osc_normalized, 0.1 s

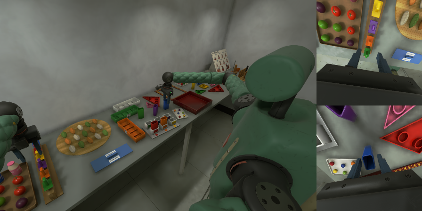R 628 -512 878, 0 0 -100, 85 -53 0, 46. L 869 351 1003, 0 0 -100, -37 -93 0, 46. Base. Camera 227 491 1515, 36 -76 -54, -90 -44 2

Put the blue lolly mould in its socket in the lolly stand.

[0.000, -0.001, -0.003, 0.000, 0.000, 0.000, 0.16, 0.000, 0.000, 0.000, 0.000, 0.000, 0.000, 0.16, 0.000, 0.000, 0.000]
